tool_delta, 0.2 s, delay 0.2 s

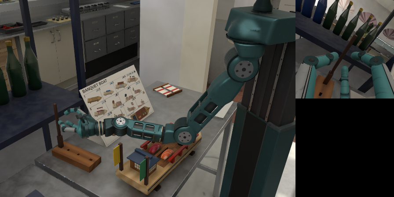R -336 637 1010, -89 1 47, 47 0 89, 36, tips 0 -26 152, 23 13 153, -22 13 152. Base. Camera 831, 1 46 89, 100 -2 0

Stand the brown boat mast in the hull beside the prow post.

R500501505499500500501t500500500i500500500m500500500 B500500500
